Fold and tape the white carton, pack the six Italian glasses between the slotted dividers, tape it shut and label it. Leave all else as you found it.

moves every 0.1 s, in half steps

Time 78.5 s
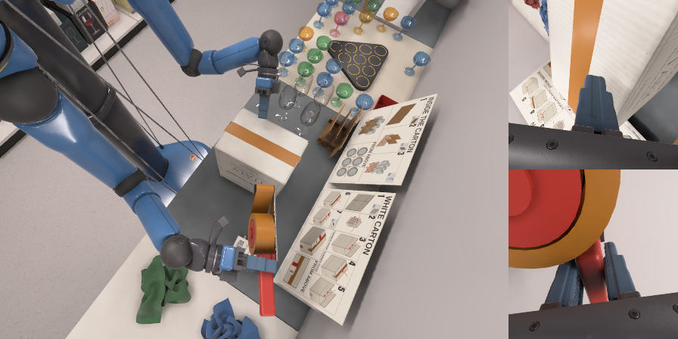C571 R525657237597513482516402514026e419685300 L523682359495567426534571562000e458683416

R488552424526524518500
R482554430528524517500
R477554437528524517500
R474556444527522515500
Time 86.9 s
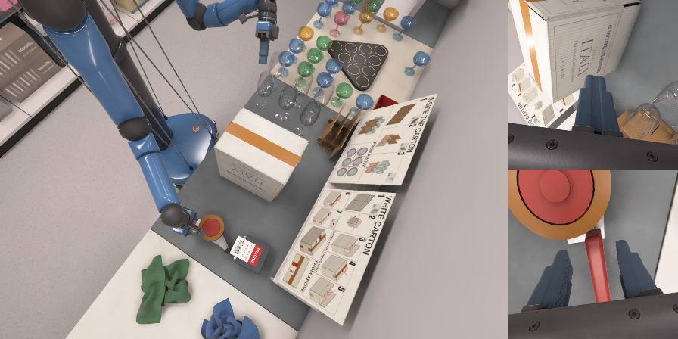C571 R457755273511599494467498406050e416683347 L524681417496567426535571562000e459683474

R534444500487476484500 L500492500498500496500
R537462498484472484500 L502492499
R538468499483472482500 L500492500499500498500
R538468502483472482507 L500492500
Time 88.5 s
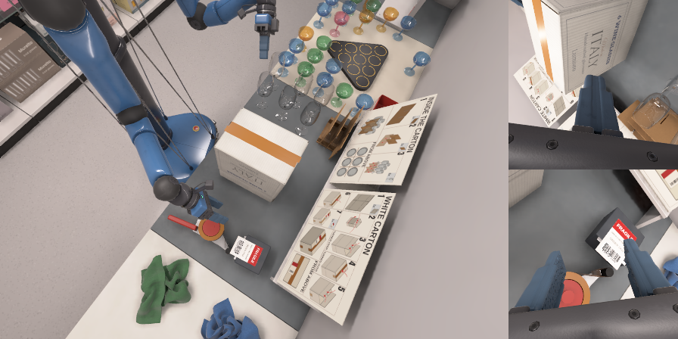C571 R491716281570568480531445423066e410687362 L524675417500564423539571559000e460683474

R535448522480474484500 L500492500499500498500
R533448523480474484500 L500492500
R534448525480474484500 L500492500497500499500
R533448527480474484500 L500492500496500497500
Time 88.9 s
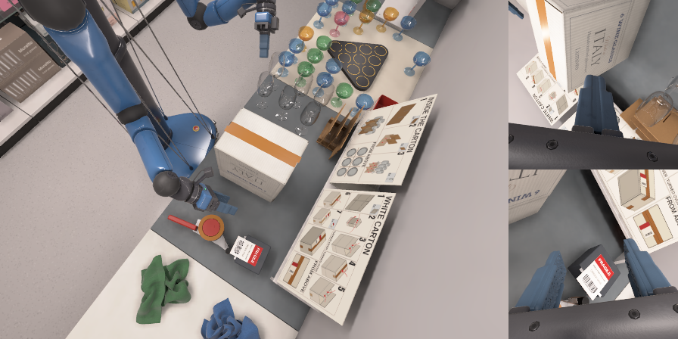C571 R499704287582556485537429440066e410688363 L524673417501563422539571558000e460683474

R532448528480474484500 L500492500
R532450528480474484500 L500492500499500498500
R530452529480474484500 L500492500
R528452530480474484500 L500492500499502498500
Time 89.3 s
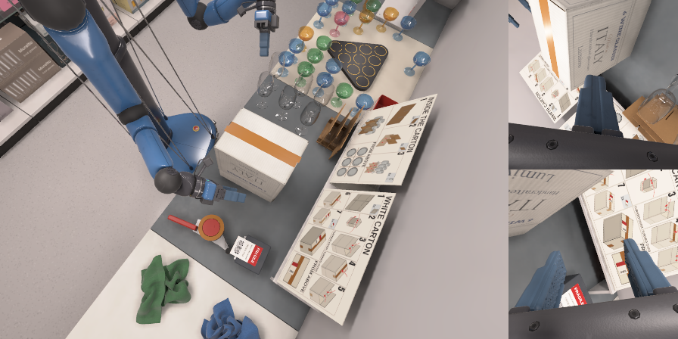C571 R506693293590544494538417460066e411687362 L524671417502562422540571557000e460683474

R526450531478474485500 L500492500498502496500
R527452533478474485500 L500492500
R526454534480476484500 L499492498499500498500
R522460531481478486500 L499492498
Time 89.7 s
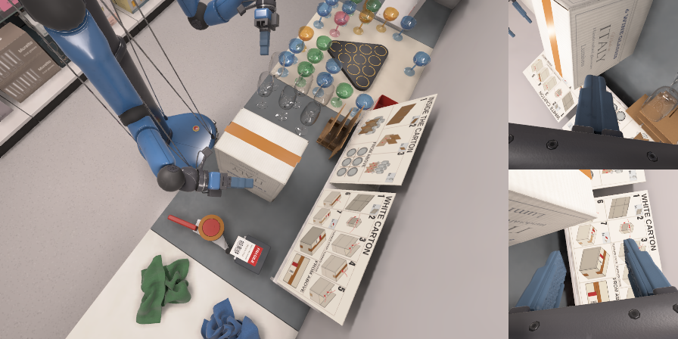C571 R511683301594533505533408481066e412687361 L524670417502562421542571557000e461683474

R512476518488486491500 L500496500
R503492505495494496500
hold
hold
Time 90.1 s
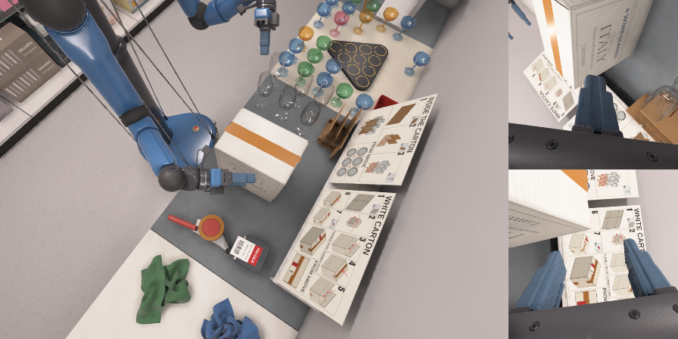C571 R512681302595530508531406487066e413687360 L525669417502561421542571557000e461683474

hold
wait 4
R509484513492490493500 L500496500499500498500
R518466529481480486500 L500492500
R520460537477476483500 L500492500499500498500
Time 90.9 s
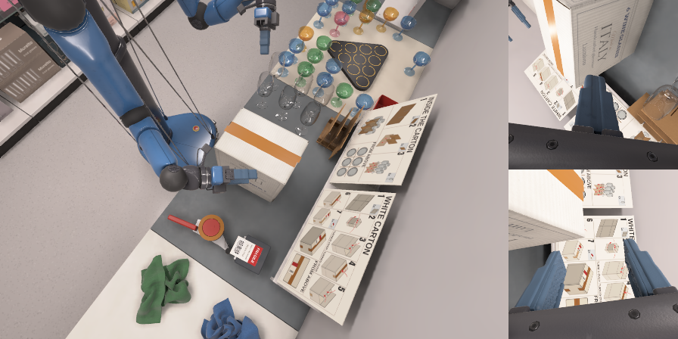C571 R514678305596526513527404495066e414687359 L525669417503561421543571556000e461682474

R519462538477476483500 L500492500498500496500
R518466536478476485500 L500492500
R518468536477476483500 L500492500499500498500
R516468537477476483500 L500492500499500498500
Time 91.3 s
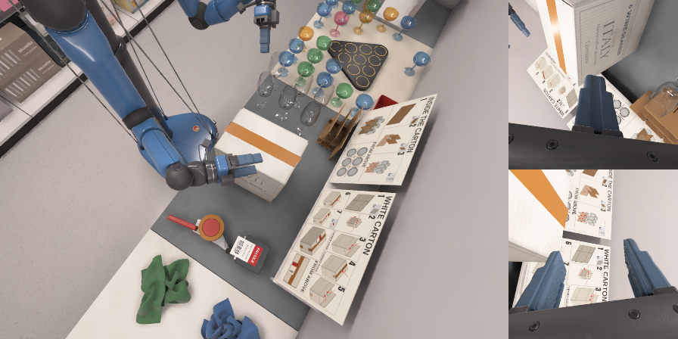C571 R519670313595517527513402517066e417686357 L525667417504560420544571556000e462682474

R513470536479476482500 L500492500499500498500
R513472536479478482500 L500492500499500498500
R513476536477478483500 L500492500499500498500
R514478538477478483500 L500492500499500498500
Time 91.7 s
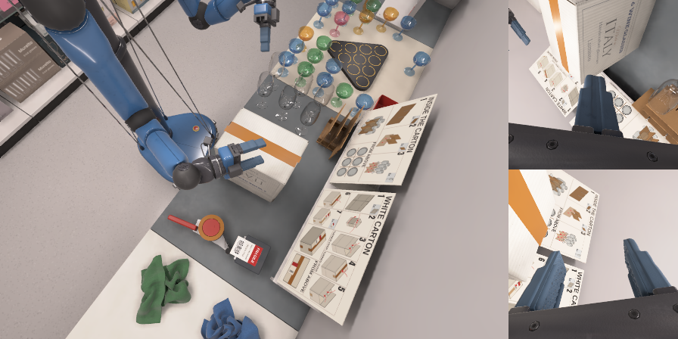C571 R522664321591511541496406534066e420685355 L525665417505560420545570555000e462682474

R512478539476478481500 L500492500499500498500
R511480537478478480500 L500494500499500498500
R510484535479476482500 L500494500499500498500
R510486535478478480500 L500492500498500496500
